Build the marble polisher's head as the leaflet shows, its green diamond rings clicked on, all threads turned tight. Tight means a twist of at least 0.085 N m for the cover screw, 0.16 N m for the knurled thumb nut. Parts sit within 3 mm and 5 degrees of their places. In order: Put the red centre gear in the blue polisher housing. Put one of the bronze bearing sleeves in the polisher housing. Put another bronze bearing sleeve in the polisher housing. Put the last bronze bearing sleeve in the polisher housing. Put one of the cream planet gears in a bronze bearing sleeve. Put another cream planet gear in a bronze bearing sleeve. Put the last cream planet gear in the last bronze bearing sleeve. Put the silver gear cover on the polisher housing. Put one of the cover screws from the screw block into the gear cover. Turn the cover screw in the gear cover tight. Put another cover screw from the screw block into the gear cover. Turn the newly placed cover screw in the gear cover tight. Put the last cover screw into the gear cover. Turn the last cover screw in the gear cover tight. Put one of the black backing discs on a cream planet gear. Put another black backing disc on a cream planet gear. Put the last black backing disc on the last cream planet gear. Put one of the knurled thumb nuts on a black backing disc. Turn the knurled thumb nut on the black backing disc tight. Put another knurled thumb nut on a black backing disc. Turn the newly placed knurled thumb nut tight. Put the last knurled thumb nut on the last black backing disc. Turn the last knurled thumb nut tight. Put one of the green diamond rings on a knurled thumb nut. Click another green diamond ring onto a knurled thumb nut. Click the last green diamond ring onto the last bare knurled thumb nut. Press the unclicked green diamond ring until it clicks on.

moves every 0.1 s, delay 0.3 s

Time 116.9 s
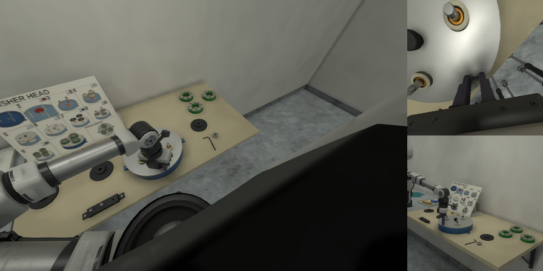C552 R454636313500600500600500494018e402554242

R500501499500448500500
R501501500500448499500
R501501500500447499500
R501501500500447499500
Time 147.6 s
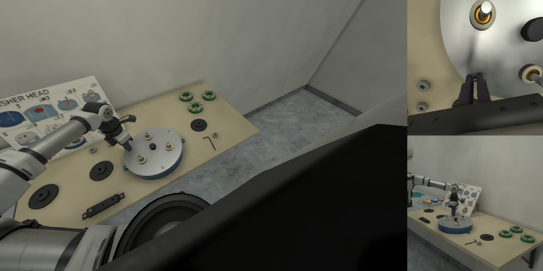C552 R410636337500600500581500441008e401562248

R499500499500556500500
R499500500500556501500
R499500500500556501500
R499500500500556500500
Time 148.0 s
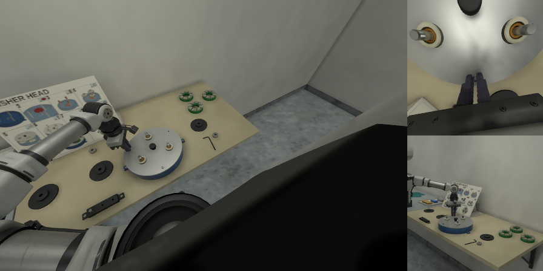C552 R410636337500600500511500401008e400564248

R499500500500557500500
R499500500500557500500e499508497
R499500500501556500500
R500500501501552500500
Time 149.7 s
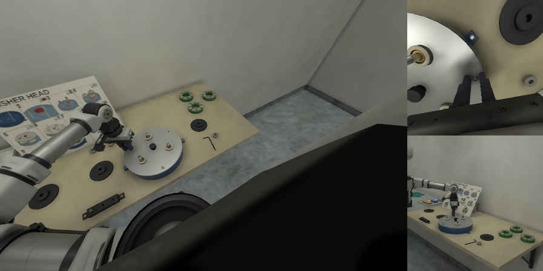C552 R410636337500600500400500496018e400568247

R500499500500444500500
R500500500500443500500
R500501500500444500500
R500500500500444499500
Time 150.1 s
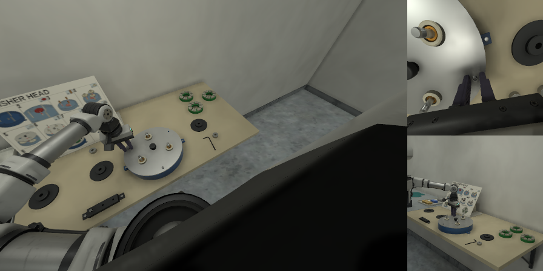C552 R409636337499600501416500447018e400567247

R500499500500444499500
R500500500500443500500
R500500500500443500500
R500500500500444500500
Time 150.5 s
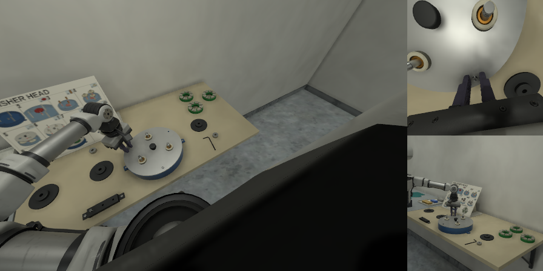C552 R410636337500600500482500402018e400565247

R500500500500444500500
R500500500500444500500
R500500500500444500500
R500500500500444500500
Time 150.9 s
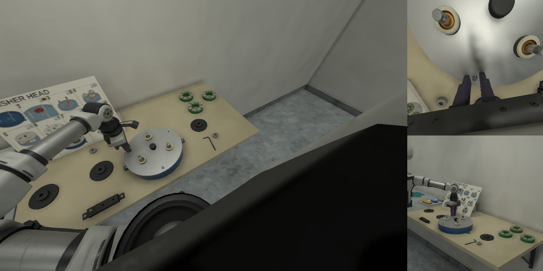C552 R410636337500600500552500415018e400563248

R500500500500444500500
R500500500500443500500
R500500500500443500500
R500500500500444500500e501496500
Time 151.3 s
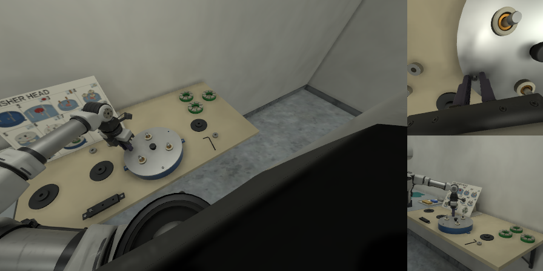C552 R410636337500600499600500491018e401561249

R500500500500444500500
R500500500500444500500
R500500500500444500500
R500500500500444500500
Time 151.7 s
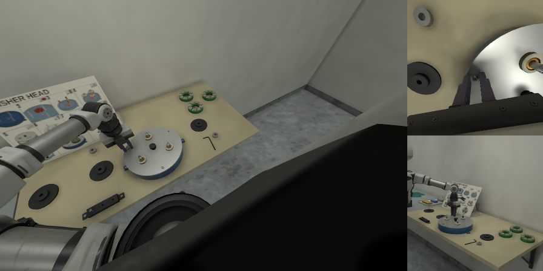C552 R410636337500600500574500567018e401558249

R500500500500444500500
R500500500500444500500
R500500499500443500500
R500500500500443500500e502492502
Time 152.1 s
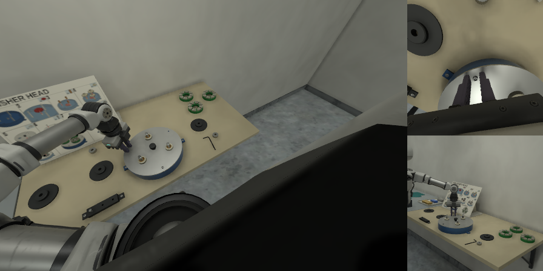C552 R409635337500600500501500600018e402554249

R500500500500444500500
R500500500500456500500
R500500500500478500500
hold
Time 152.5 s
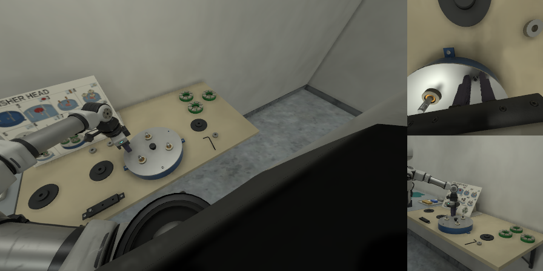C552 R410636337500600500426500568018e403550250

hold
R500500500500500500482
hold
hold
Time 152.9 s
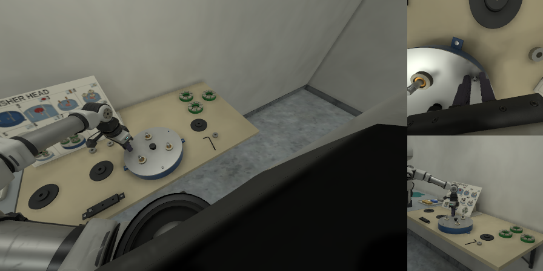C552 R409636337500600501410500543018e404548251

hold
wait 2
R500500500500513500500
R500500500500535500500
R501500500500550500500
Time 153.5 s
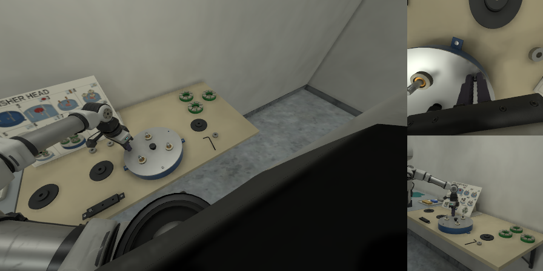C552 R409636337500600501410500543008e404548251

R501500500500555500500
R501500500500556500500
R501500500500557500500
R501500500500557500500e497513497
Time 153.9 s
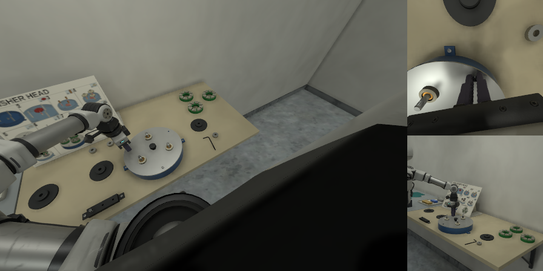C552 R409636337500600501436500577008e403551250

R501500499500556500500
R501500499500556500500
R501500499500557500500
R501500499500557500500
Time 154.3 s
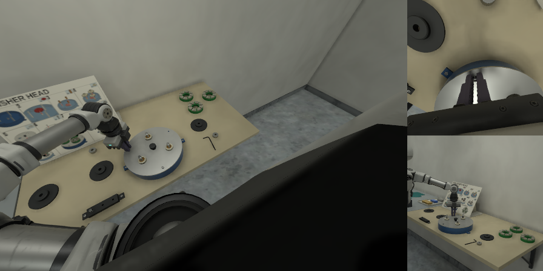C552 R409636337500600500514500599008e402555249

R501500499500556500500
R501500499500556500500
R500500499499557500500
R500500499499557500500
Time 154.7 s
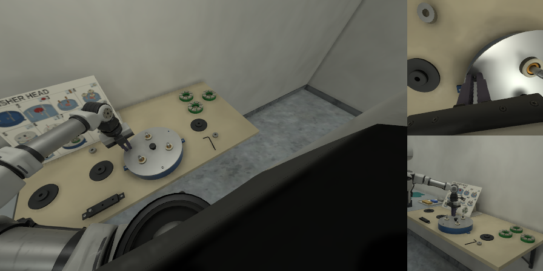C552 R409636337500600500582500557008e401558249

R500500499500556500500
R500500499500556500500
R500500499500556500500
R500500499500556500500
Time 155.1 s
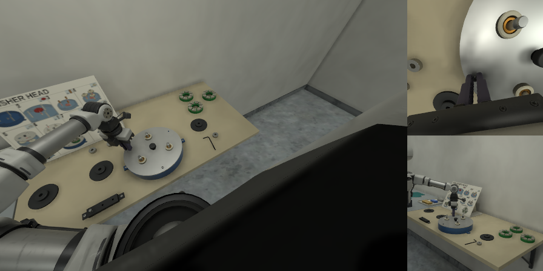C552 R410636337500600500598500478008e401561248

R500500499500557500500
R499500499500557501500
R499500499500556501500e499508499
R499500500500556500500
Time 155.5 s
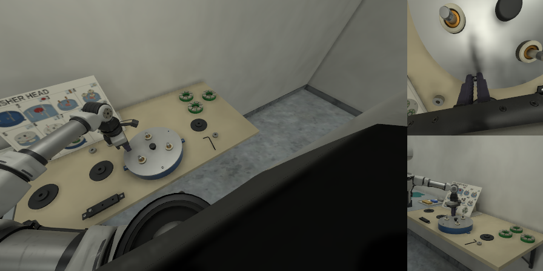C552 R410636337500600500550500413008e400563248

R499500500500556500500
R499500500500557501500
R499500500500557501500
R500500500500556500500
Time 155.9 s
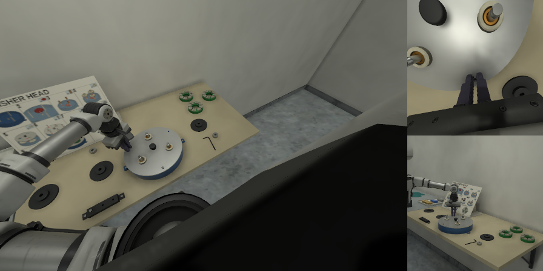C552 R410636337500600500470500405008e400566247

R500501500500556500500
R500501500501544500500
R500501500501522500500
R500501500500506500500
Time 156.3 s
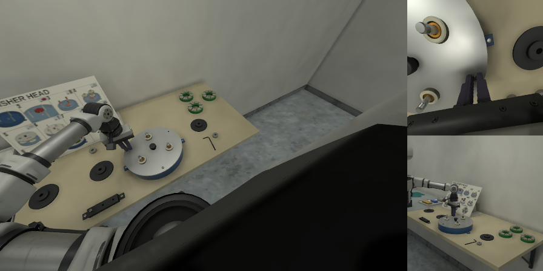C552 R410636337500600500409500458008e400567247

R500501500500501500500
hold
hold
R500501500500500500510
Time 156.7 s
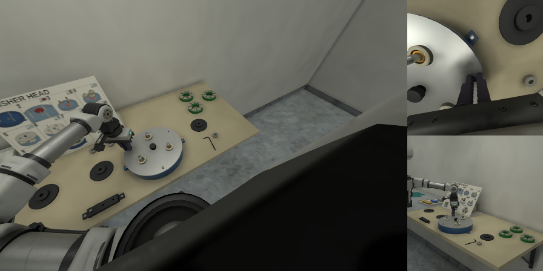C552 R410636337500600500400500497008e400568247

hold
hold
hold
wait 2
R500501500500487500500
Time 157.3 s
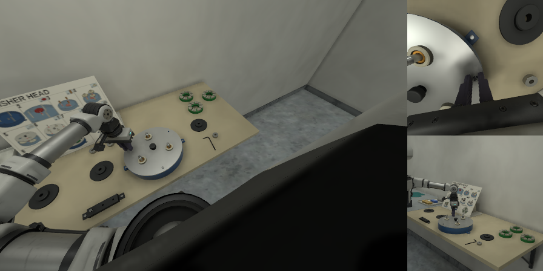C552 R410636337500600500400500497018e400568247

R500500501500465500500
R500500501500450500500
R500501500500444500500
R500500500500443500500
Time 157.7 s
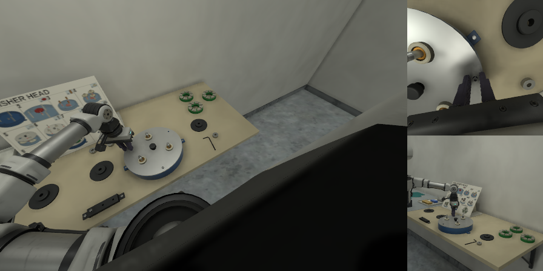C552 R409636337500600500401500483018e400567247

R500500501500444500500e500500500
R500501501500444500500
R500501500500443500500
R499501500500443500500
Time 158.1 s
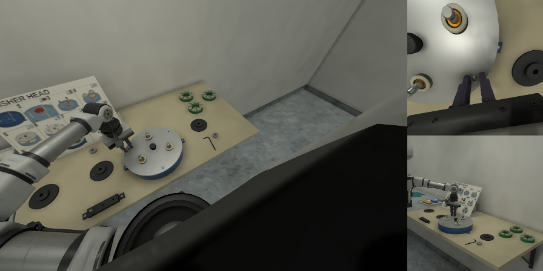C552 R410636337500600500444500417018e400566247

R499501500500444500500
R499501500500444500500
R499501500500443500500
R500501499500443500500
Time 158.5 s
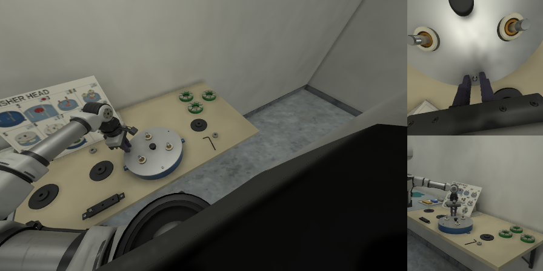C552 R410636337500600500523500403018e400565248

R500501499499444500500
R501501500500444500500
R500501500500443500500
R499501499500443500500
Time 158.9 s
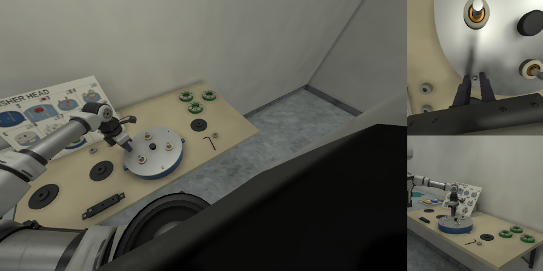C552 R409636337500600500588500452018e401563248

R499501500500443500500
R501501500500444500500
R501501500500444499500
R500501500500443499500
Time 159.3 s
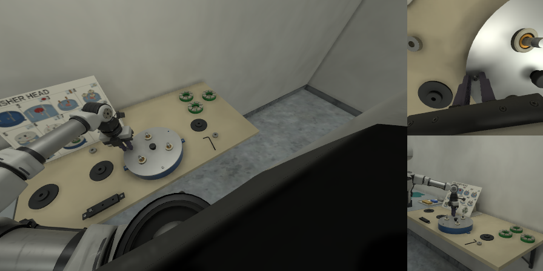C552 R409636337500600500595500532018e401560248

R500501500500443500500e501496501
R501501499499444500500
R501501499500444499500
R501501500500443500500
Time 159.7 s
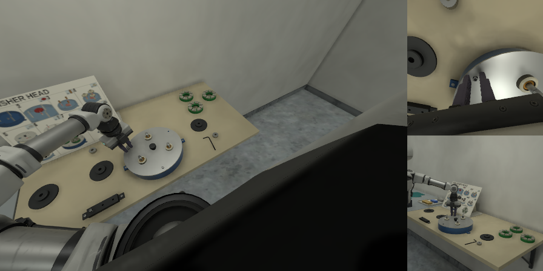C552 R409636337500600500540500592018e402557249

R501501500500443500500
R501501500500444500500
R501501501500444499500
R501501501500456499500
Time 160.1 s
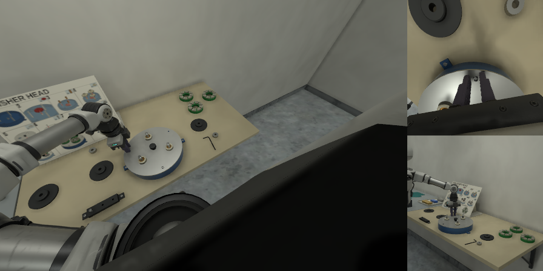C552 R409636337500600500469500595018e402553250

R500501501500478500500
R500501499500494500500
hold
R500501500500500500482
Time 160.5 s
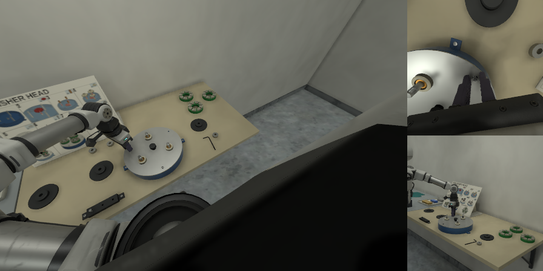C552 R409636337500600500410500545018e403549251

hold
hold
hold
hold
